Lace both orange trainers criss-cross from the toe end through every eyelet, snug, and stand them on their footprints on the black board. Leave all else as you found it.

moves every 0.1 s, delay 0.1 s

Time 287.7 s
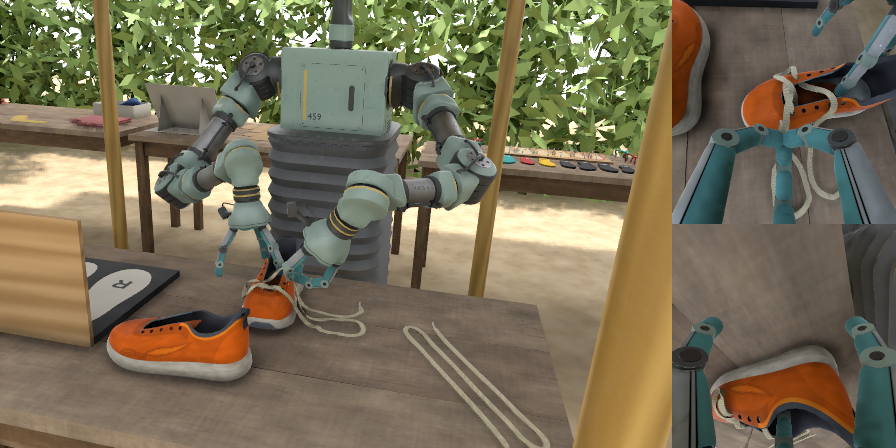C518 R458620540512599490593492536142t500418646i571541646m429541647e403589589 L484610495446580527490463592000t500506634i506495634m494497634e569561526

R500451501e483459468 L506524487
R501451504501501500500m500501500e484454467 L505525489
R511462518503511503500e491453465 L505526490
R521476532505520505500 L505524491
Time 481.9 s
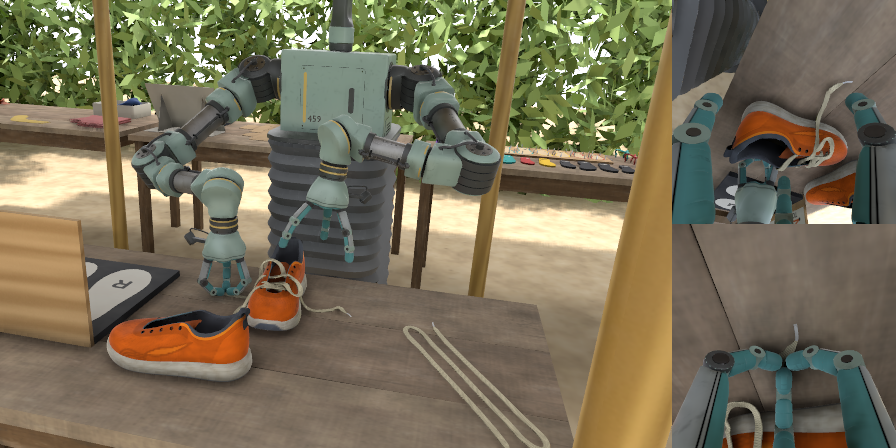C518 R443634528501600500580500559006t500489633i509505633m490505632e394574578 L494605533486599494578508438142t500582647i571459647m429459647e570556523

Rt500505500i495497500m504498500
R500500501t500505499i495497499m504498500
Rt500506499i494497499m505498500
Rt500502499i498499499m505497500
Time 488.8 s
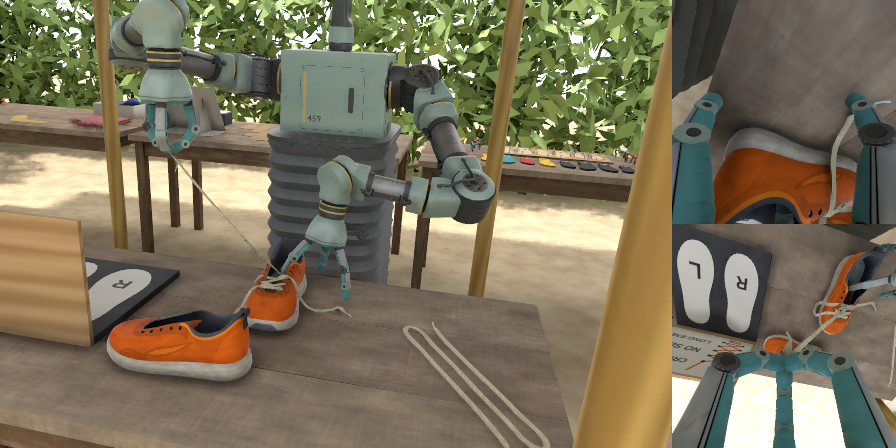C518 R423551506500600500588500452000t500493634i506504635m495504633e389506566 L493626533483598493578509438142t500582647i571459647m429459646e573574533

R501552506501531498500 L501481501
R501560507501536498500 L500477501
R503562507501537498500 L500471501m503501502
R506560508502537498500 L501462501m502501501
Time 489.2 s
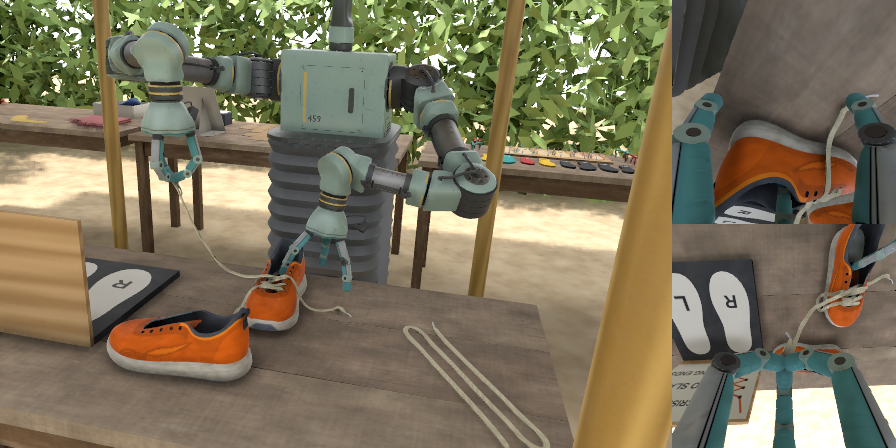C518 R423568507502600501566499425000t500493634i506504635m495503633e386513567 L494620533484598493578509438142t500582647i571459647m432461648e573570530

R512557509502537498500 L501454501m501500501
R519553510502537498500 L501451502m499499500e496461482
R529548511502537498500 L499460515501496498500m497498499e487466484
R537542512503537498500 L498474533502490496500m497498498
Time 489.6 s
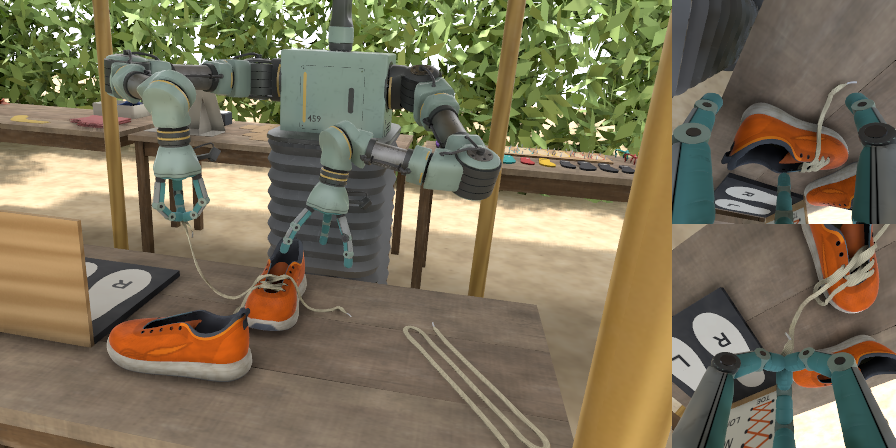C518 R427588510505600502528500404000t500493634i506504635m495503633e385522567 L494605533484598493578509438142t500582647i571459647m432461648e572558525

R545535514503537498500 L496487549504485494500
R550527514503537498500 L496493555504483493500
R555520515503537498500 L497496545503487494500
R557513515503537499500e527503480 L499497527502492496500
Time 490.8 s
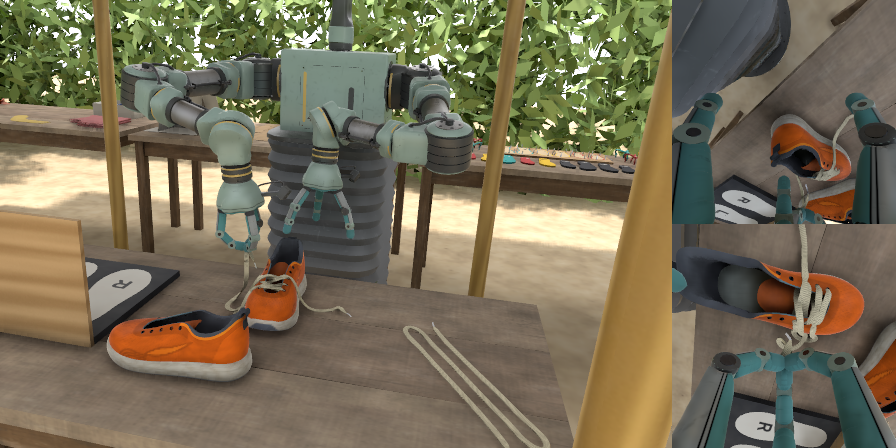C518 R457603517510599503456507411000t500493634i506504635m495503633e397527557 L493600552494600496590503456142t500582647i571459647m429459647e556545519

hold
hold
hold
hold
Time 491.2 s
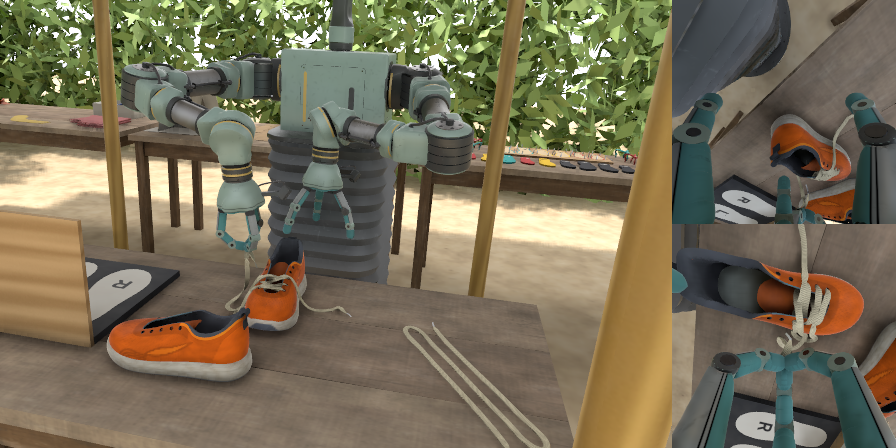C518 R457603517510599503456507411000t500493634i506504635m495503633e397527557 L493600552494600496590503456142t500582647i571459647m429459647e556545519

hold
hold
hold
R500498505498510498500
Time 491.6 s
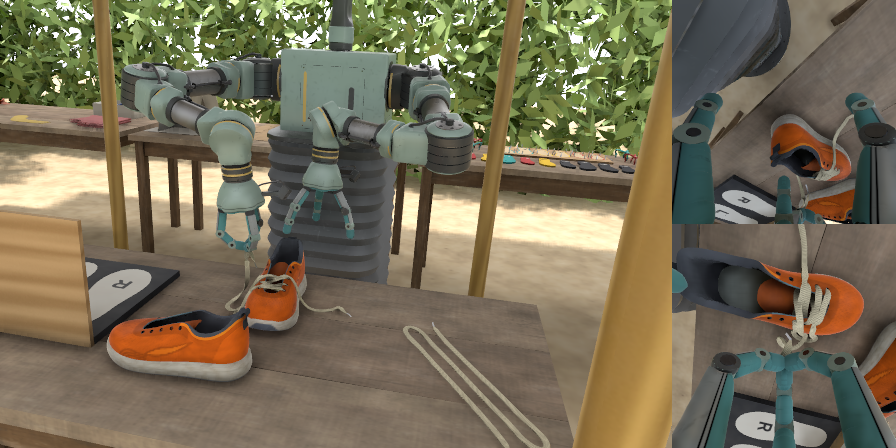C518 R457603517510599503456507411000t500493634i506504635m495503633e397527557 L493600552494600496590503456142t500582647i571459647m429459647e556545519

R500497509496521496500
R502497512494529494500
R505499514494532492500
R508502514495532491500
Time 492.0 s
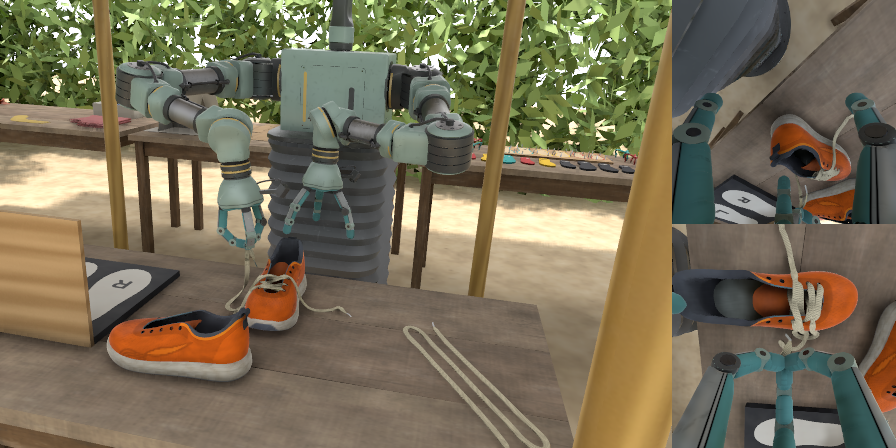C518 R457602519514599495437505423000t500493634i506504635m495503633e393526560 L493600552494600496590503456142t500582647i571459647m429459647e556545519

R509505514496530491500
R508504510497521493500
hold
hold
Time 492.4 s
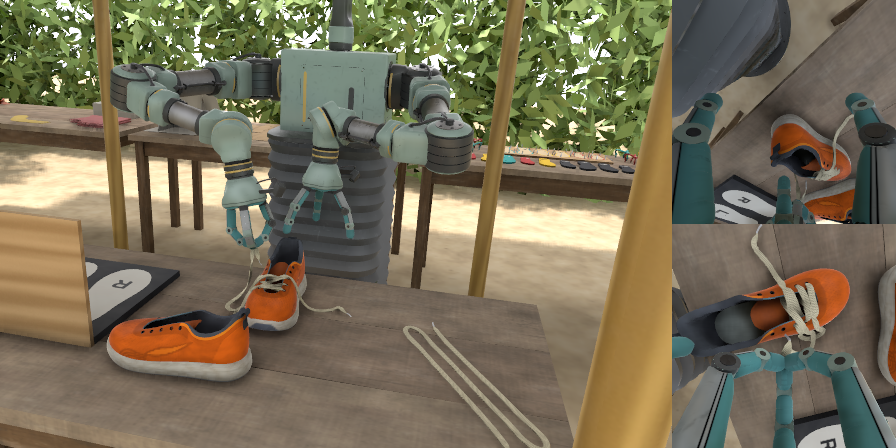C518 R460604522520597485417509446000t500493634i506504635m495503633e389528564 L493600552494600496590503456142t500582647i571459647m429459647e556545519

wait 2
R502499501
R503500500
hold
R504500500
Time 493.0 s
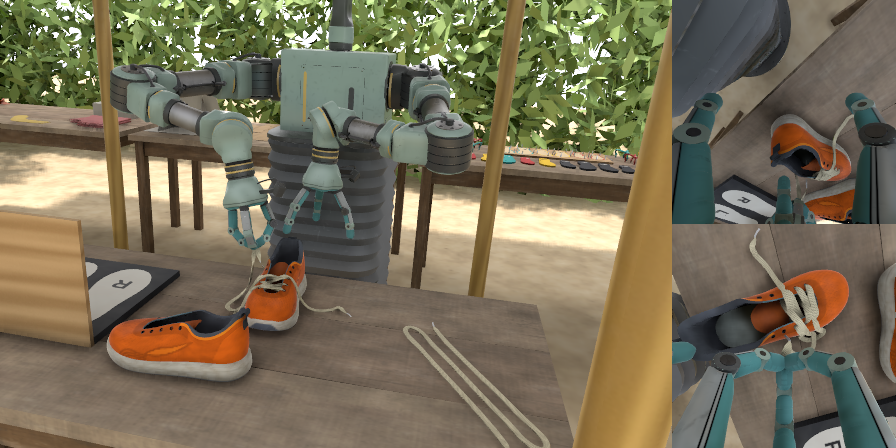C518 R460604522521597484416509447000t500493634i506504635m495503633e389529564 L493600552494600496590503456142t500582647i571459647m429459647e556545519

R503501500
R504502501
R503503502
R503502502
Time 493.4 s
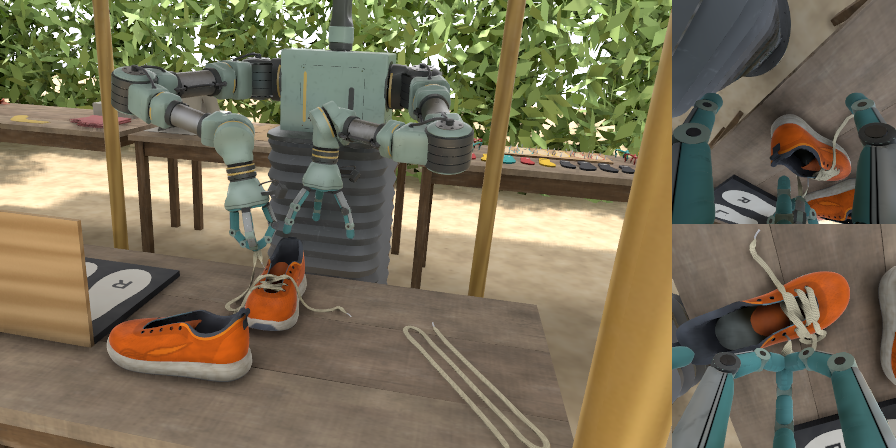C518 R461605522521597484416509447000t500493634i506504635m495503633e389529563 L493600552494600496590503456142t500582647i571459647m429459647e556545519

R502502502
R502502501
R502501501500501500500
hold
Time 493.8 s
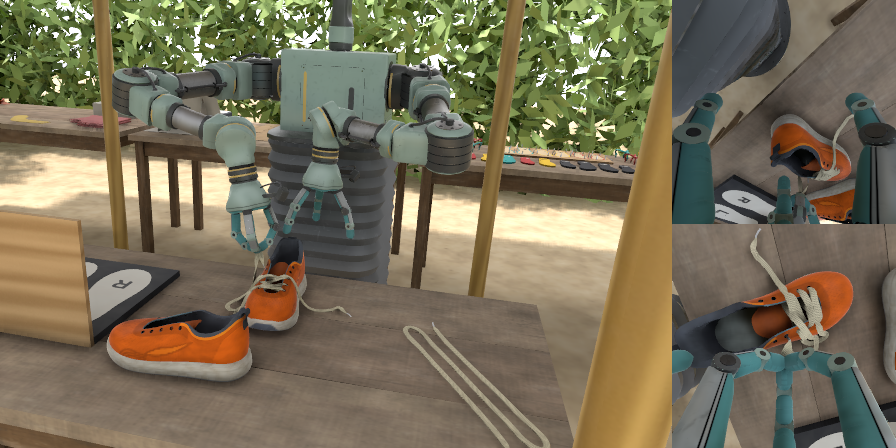C518 R462606522521597484416510447000t500493634i506504635m495503633e390530563 L493600552494600496590503456142t500582647i571459647m429459647e556545519

R501499501
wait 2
L499505487500499501500
L498511473e517520506
R501499501 L498516461499498501500
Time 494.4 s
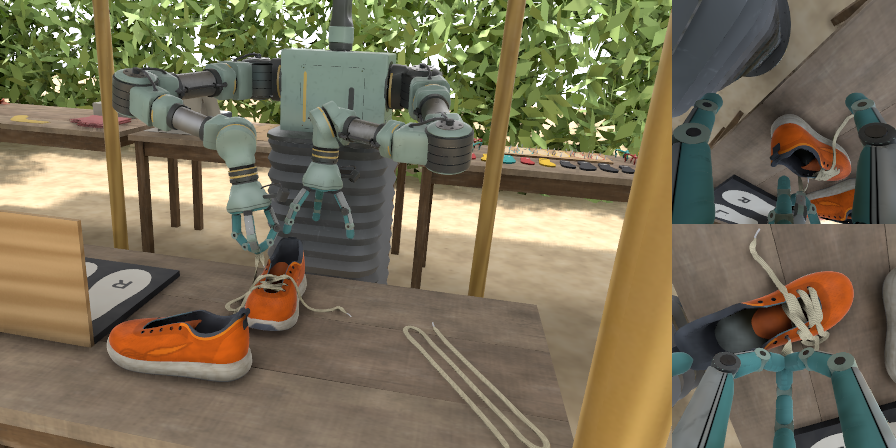C518 R462606522521597484416510447000t500493634i506504635m495503633e390530563 L493601552494600496590504456142t500582647i571459647m429459647e556545519

R501500501 L499518461499498501500
R500500501501499497500 L499522472
R499501501502498495500 L500527486
R498501501502498493500 L500525497
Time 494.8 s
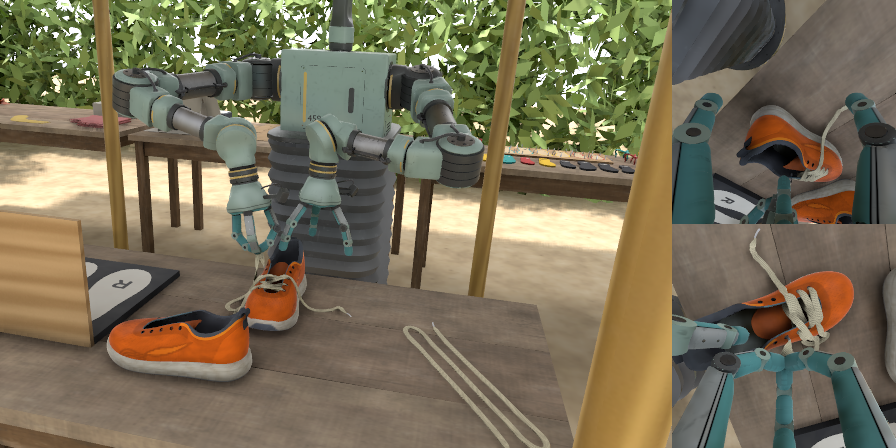C518 R462606522521596485416510447000t500493634i506504635m495503633e390531563 L492607539493600495591504458142t500582647i571459647m429459647e562553521

R499501501502499494500 L500521501
R499501501501499495500 L500516502e502519508
R500500500501499495500 L501514501
R500501501501499495500 L501514501
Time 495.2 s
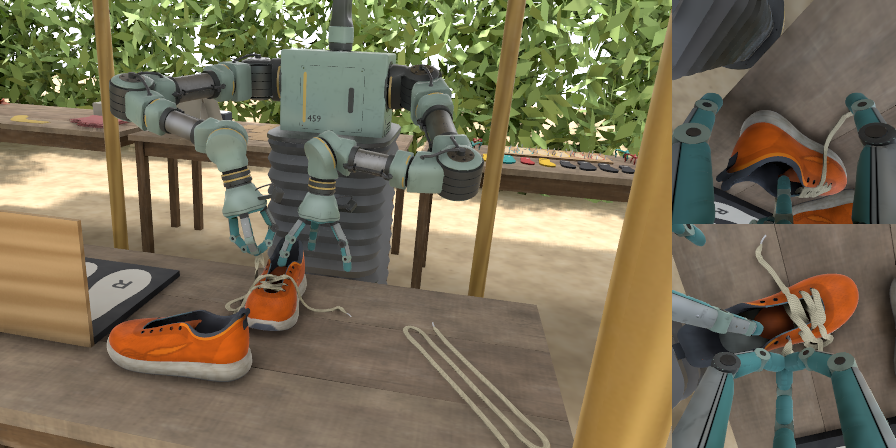C518 R462607522529595487418517446000t500493634i506504635m495503633e387533566 L491615538493600495591504458142t500582647i571459647m430459647e563560524

R500501500502499495500 L501513500m499500500
R499502500502498493500 L500510501
R499502500503498491500 L500506501
R498503500503498489500 L500504501
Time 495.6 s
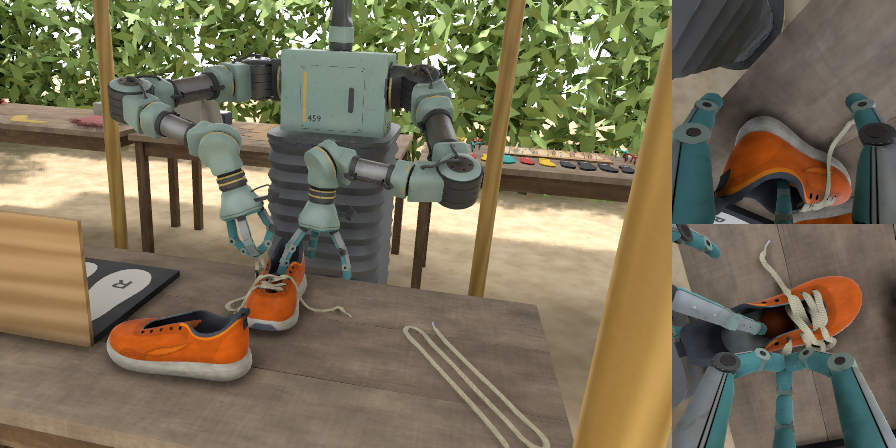C518 R462608522535593489420523445000t500493634i506504635m495503633e386536568 L491620538493600495591505458142t500582647i571459647m429458647e564564526

R498503500504497489500
R498503500504497488500
R498503500504497487500 L501500501
R499503500504497486500 L501500501
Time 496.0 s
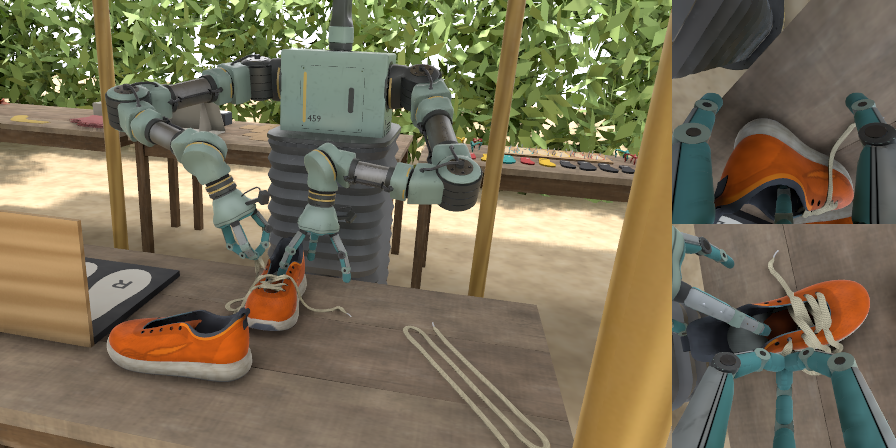C518 R461609522547588494425536444000t500493634i506504635m495503633e383540571 L491621538492600495591505458142t500582646i571459647m429459647e564565526

R498503499504497486500 Lm499501500
R499505499505497485500
R500505498505497484500
R501504499504497488500
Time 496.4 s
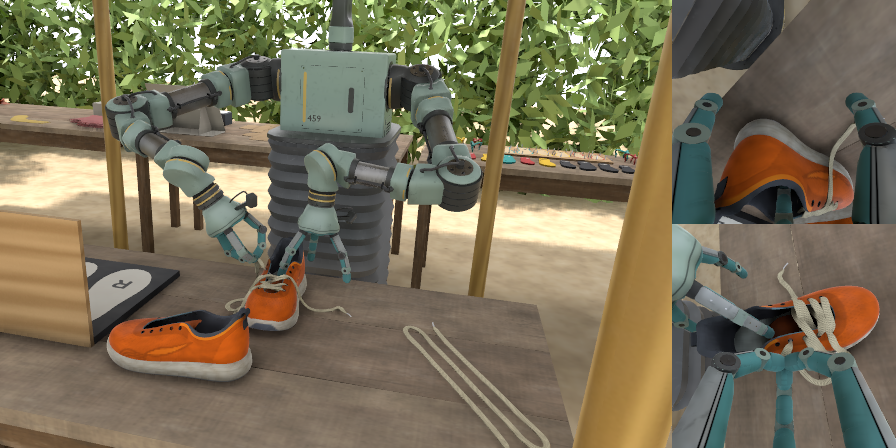C518 R461610522561580500434550444000t500493634i506504635m495504633e382547575 L491621538492600495591505458142t500582646i571459647m429459647e564565526

L501500500
R501499500500499498500
hold
hold
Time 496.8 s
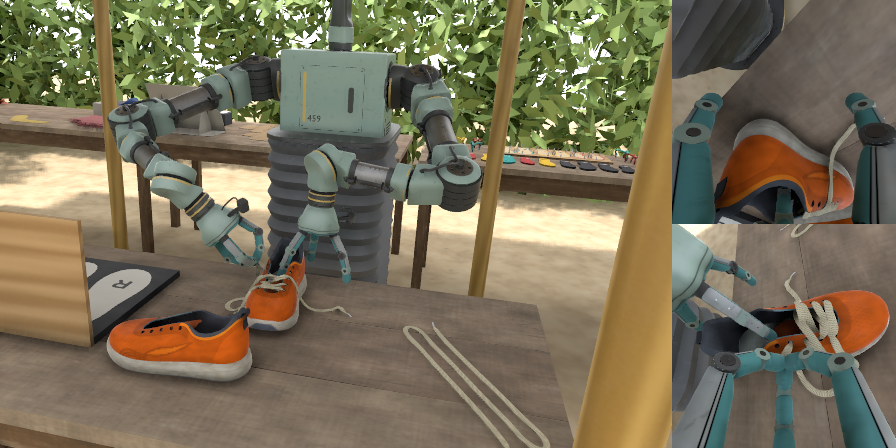C518 R461611521569572504442559444000t500493634i506504635m495504633e383552576 L491621538492600495591505458142t500582646i571459647m429459647e564565526

R502500501
R503501500
R504501500
R504501500
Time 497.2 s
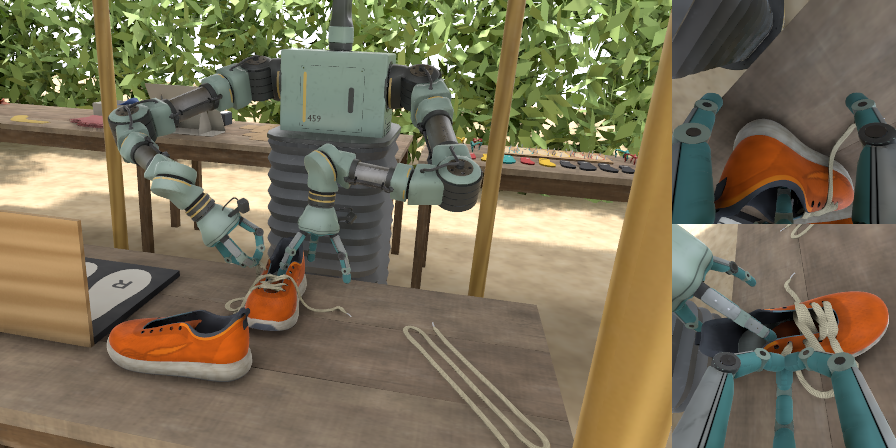C518 R462612521569572504442559444000t500493634i506504635m495504633e383552576 L491621538492600495591505458142t500582646i571459647m429459647e564565527

R505501500
R505502500 Lm500501500
R505501499
R504501499
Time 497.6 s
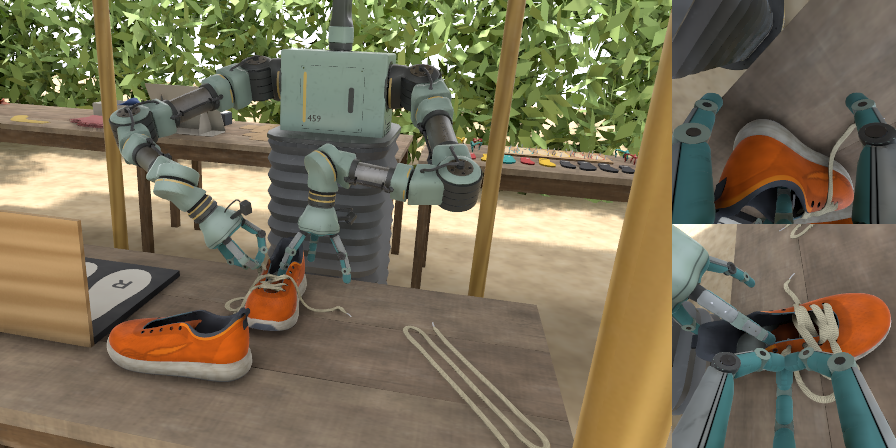C518 R463613520569572504442559444000t500493634i506504635m495504633e384552575 L491621538492600495591505458142t500582646i571459647m429459647e564565527

R503500500
L500498501
L500494501
L501489501
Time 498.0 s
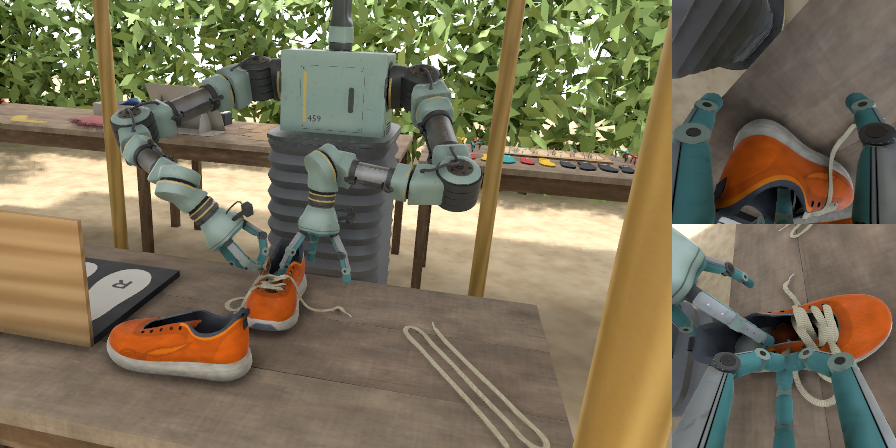C518 R463613520569572504442559444000t500493634i506504635m495504633e384553574 L491621538492600495591505458142t500582646i571459647m429459647e564565526

R501499501 L501485501
R502499501 L501484501
L501484501
R502499500 L500483501
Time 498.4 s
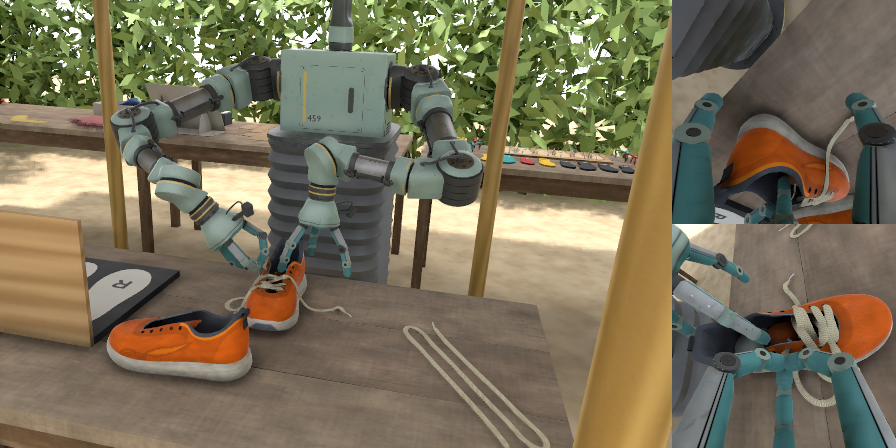C518 R464613520569572504442559444000t500493634i506504635m495504633e384553574 L491617538492600494591505458142t500582646i571459647m428459646e564562525

R502499500 L501483501
R502500500 L500482501m501500500
R502499501 L501478501e498485494
L501474503e497482493
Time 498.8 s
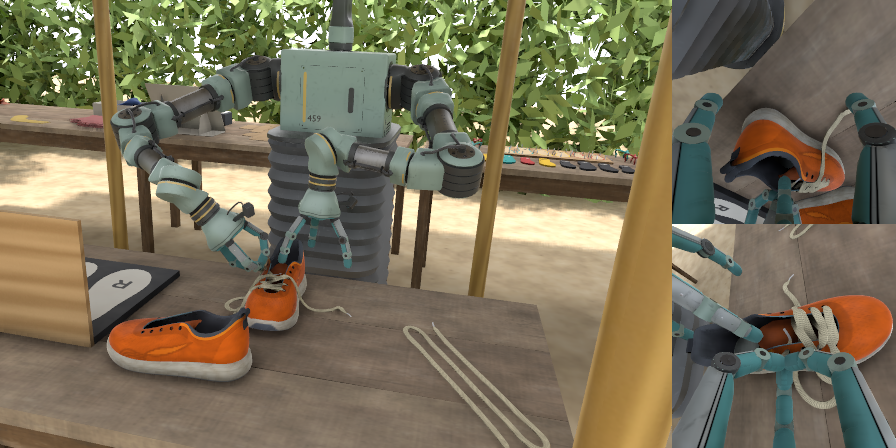C518 R464613520569572504442559444000t500493634i506504635m495504633e385553574 L491612538493600495591504458142t500582646i571459647m429460646e563557523

L501474515500502500500e495482493
L502478528500503500500
L502481538500504500500
L503484539500504500500
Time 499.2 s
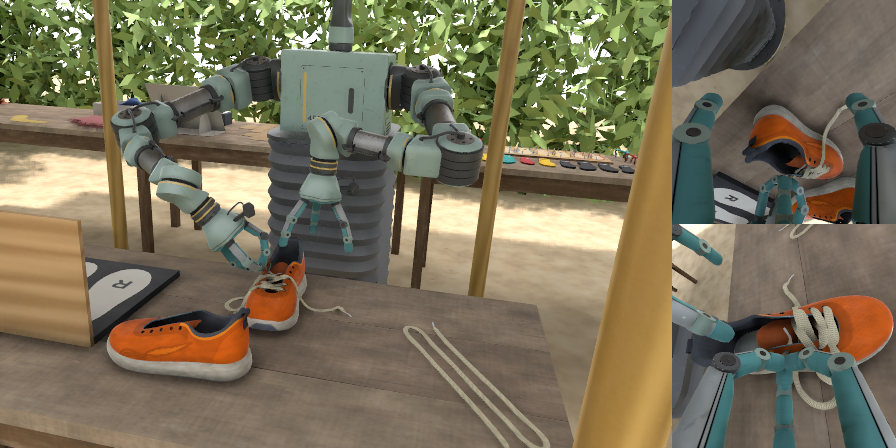C518 R464613520569572504442559444000t500493634i506504635m495504633e385553574 L492604543492600495590505456142t500582646i571459647m429460646e561551520

L502488528
L502493516
hold
hold
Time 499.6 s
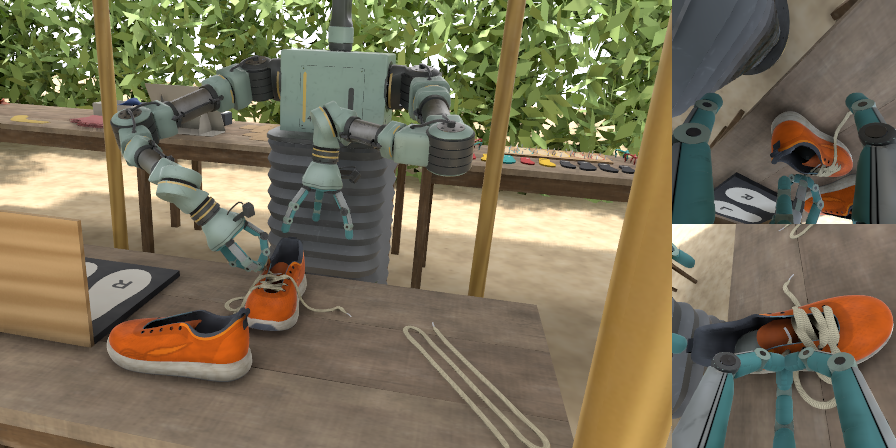C518 R464613520569572504442559444000t500493634i506504635m495504633e385553574 L492600552492600495588504454142t500582646i571459647m429460646e556546519

hold
R500498501
Rt500503496i495497494m503498496
Rt500496498i502500497m497501499
R500498501t500492499i506503498m493504500
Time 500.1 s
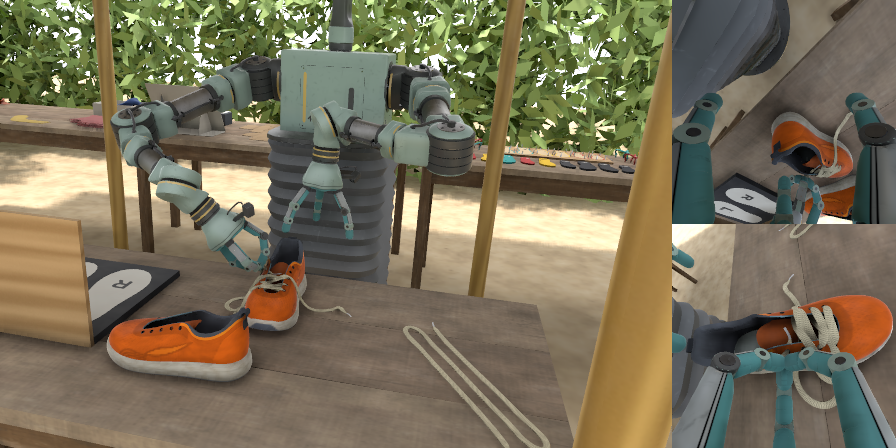C518 R464613520569572504442559444000t500493634i506504634m495504633e385553574 L492600552492600495588504454142t500582646i571459647m429460646e556546519

Rt500492500i507504499m492504501
R499497500t500495500i505503500
R497495500m498501500
R495492500
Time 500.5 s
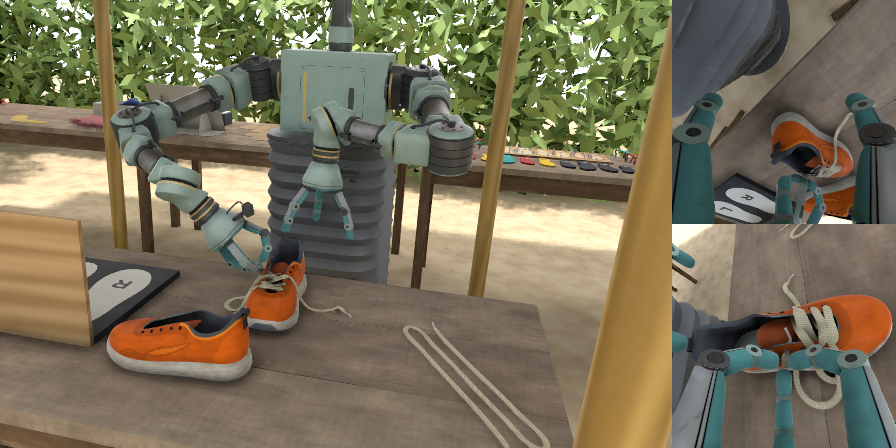C518 R464613520569572504442559444014t500485633i513507632m487507633e385553574 L492600552492600495588504454142t500582646i571459647m429460646e556546519

R493490500
R493488500
R495483499
R497477498
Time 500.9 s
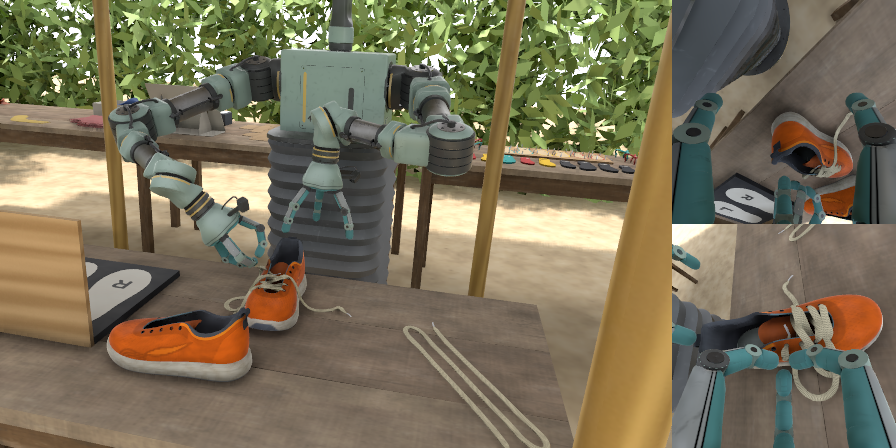C518 R461610519569572504442559444014t500485633i513507633m487507633e383551575 L492600552492600495589504454142t500582646i571459647m429460646e556546519

R498472497
R499472497
R500479498
hold
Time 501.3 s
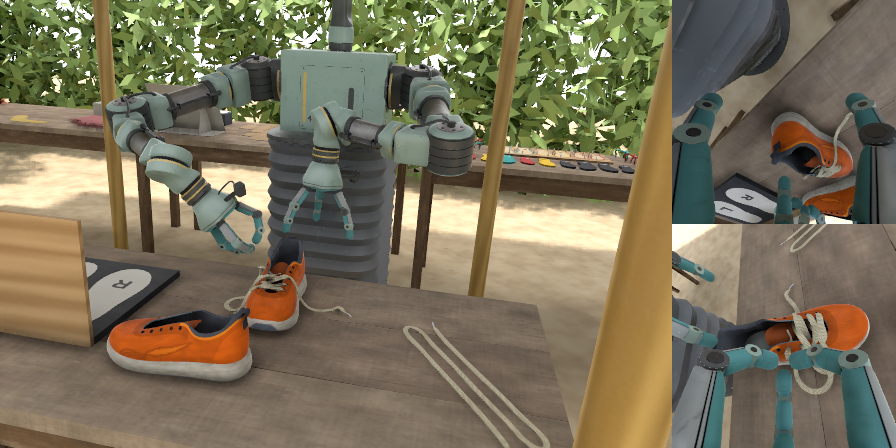C518 R460602518569572504442559444014t500485633i513507633m487507633e382547574 L492600552492600495589504454142t500582646i571459647m429460646e556546519

hold
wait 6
Rt500492500i507504500m493504500
Rt500484501i514508500m485509500
R501499501t500482505i520512510m479512510
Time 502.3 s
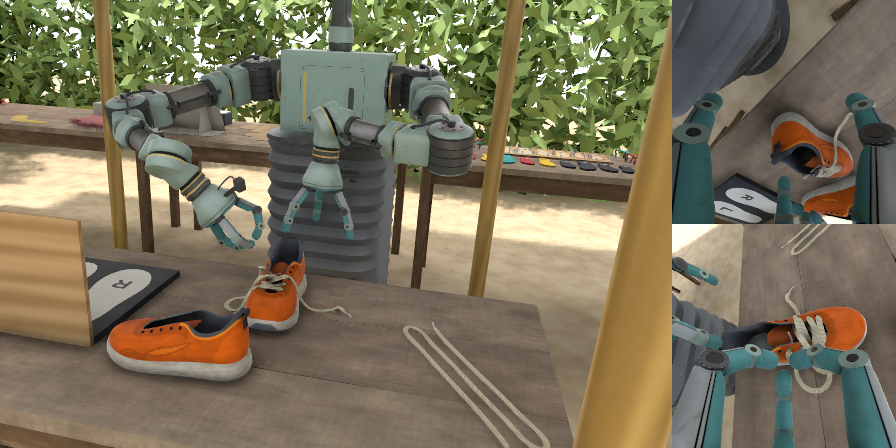C518 R460600518569572504442559444017t500483633i514508632m486508633e382545574 L492600552492600495588504454142t500582646i571459647m429460646e556546519

Rt500477513i520512513m480512513
Rt500474512i523513511m478513511
Rt500471507i524514505m476514505
Rt500473502i525514502m475514502
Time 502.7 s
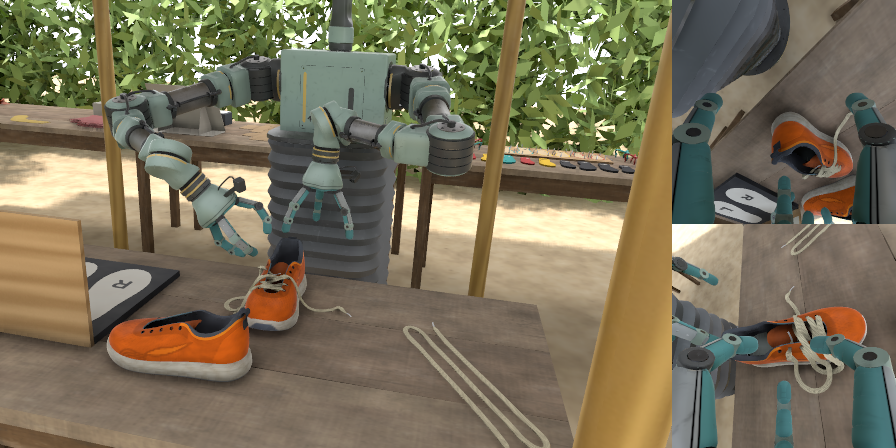C518 R460600518569572504442559444074t500454645i539523645m461523645e382545574 L492600552492600495588504454142t500582646i571459647m429460646e556546519

Rt500476500i520512501m479512501
Ri516509499m484509499
Rt500493500i509505499
R497498505496495504500t500495499 L507499493500500501500
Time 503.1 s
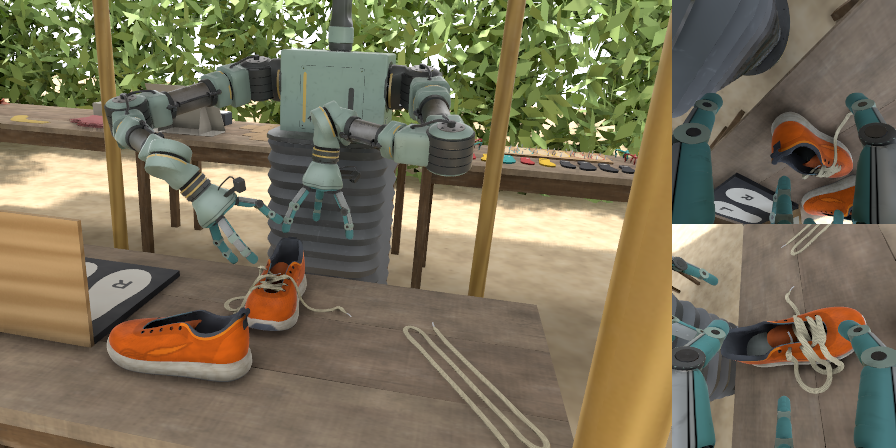C518 R460600518569572504442559444139t500423647i567539647m433539647e382545574 L492600552492600495588504454142t500582646i571459647m429460646e556546519

R491496511488485510500 L520499480501499502500e539510506
R485494518481476516500 L531499466502498504500e560515512
R484493523477470519500 L537500457502497505500
R488494526478467520500 L534500452502497505500
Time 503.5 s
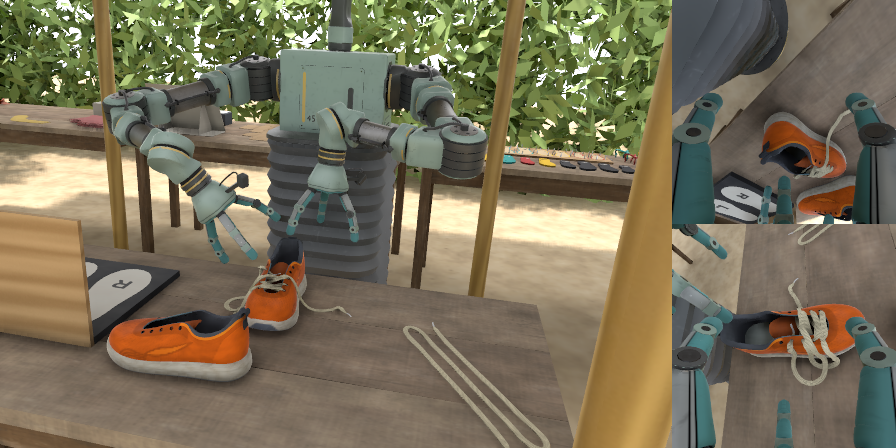C518 R457600521562579505446547431142t500418646i571541646m430541646e380543575 L497600546491599496589507454142t500582646i571459647m429460646e566548520

R494494529480465520500 L528500449502497505500
R503495529483464520500 L518500447502498505500
R512496527486463520500 L508500445502498505500
R521497523488463521500 L496499445502498505500e499509503
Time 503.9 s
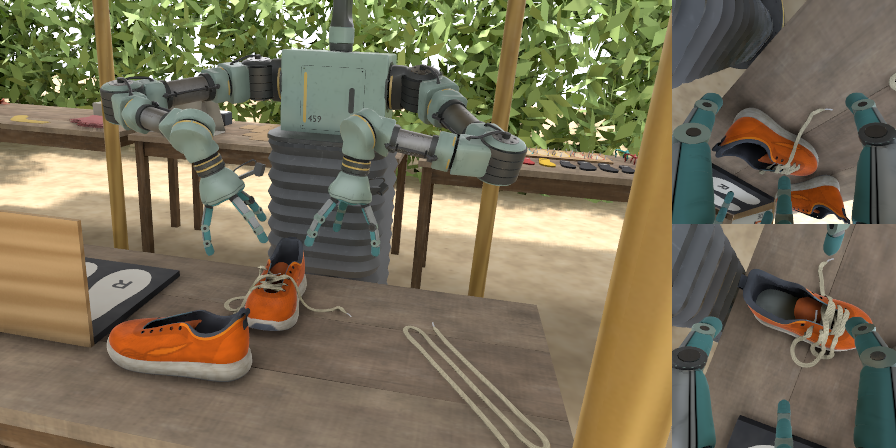C518 R454599530539592504471516406142t500418646i571541646m429541646e379537575 L506601529485599499590513458142t500582646i571459647m429460646e584551525

R527498519491462521500 L485499447502497505500
R530499516493462521500 L474499452502497505500
R532500514496461521500 L465500456501497504500
R532500512498461521500 L459500461501497504500
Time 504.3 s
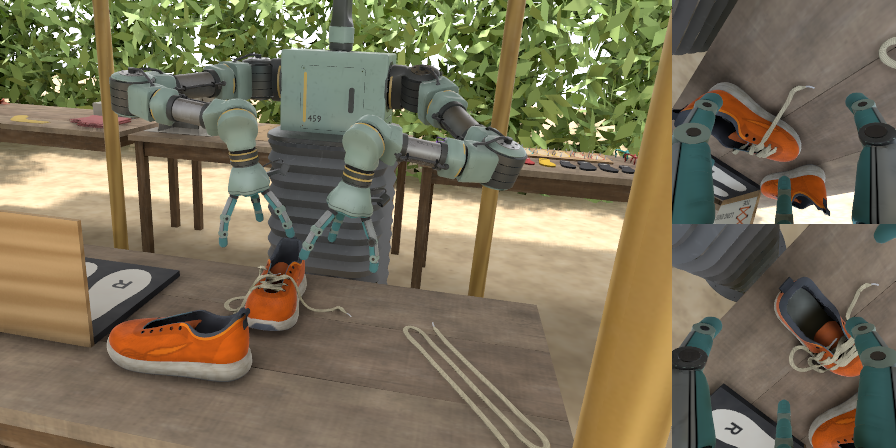C518 R461599536513599504513503401142t500418646i571541646m429541646e390530563 L502601511479598502590520461142t500582646i571459647m429460646e582553525

R533500511500461520500 L454499466502497504500
R532500509503461520500e573487467 L452498470502497505500
R533500509506461521500e576491472 L450498473502497505500
R527505507506468517500 L458504480501498504500
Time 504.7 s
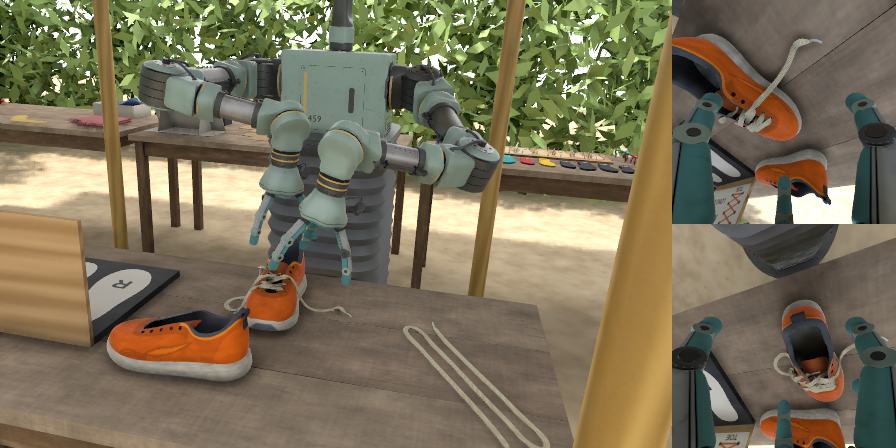C518 R471599539487599504554511417142t500418646i571541646m429541646e412524549 L487601498475597504590525465142t500582646i571459647m429460646e567554522

R516513505504481511500 L473513489
R505522502 L487522498
R498526501 L495526502499499501500
R497524500 L497523503
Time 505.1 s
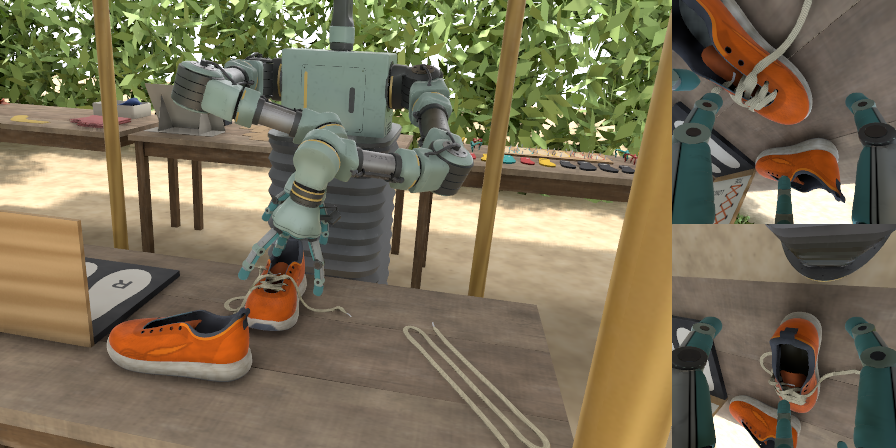C518 R478603541470595504573525436142t500418646i571541646m429541646e429525543 L476605493471596505590529466142t500582646i571459647m429460646e555556522

R497518501 L499517503
R498512501 L499511502
R499508501 L499508502
R499507501 L499507501
